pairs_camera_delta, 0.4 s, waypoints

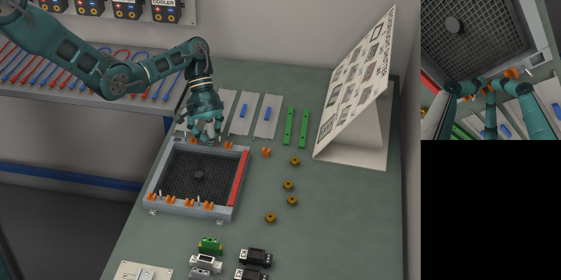R -6 -4 1485, 8 77 63, -26 -59 76, 10, tips 0 -16 152, 8 4 150, -13 7 152. Base. Camera 1022, -4 -75 -66

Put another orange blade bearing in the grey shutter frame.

position x=+0 y=+2 z=+1 rotation rx=+0.0 ry=-0.1 rz=+0.1 grip=+4 thumb thumb_x=+0 thumb_y=-3 thumb_z=+0 index index_x=+2 index_y=+1 index_z=+0 middle middle_x=-3 middle_y=+1 middle_z=+0 | base forward=+0 left=+0 turn_left=+0.0
